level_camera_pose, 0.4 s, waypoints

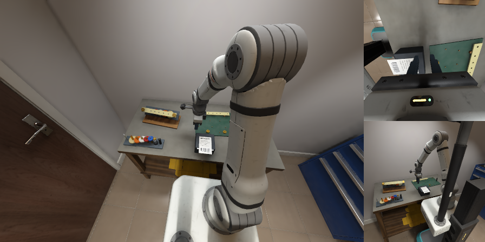R 90 601 456, 0 100 -1, 11 1 99, 29. Base. Head 8 51. Camera 746, 0 77 63, 100 0 0
R523650364500600499511501599029 B500500500 E500500

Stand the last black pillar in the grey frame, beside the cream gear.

R559651373500600499511501599029
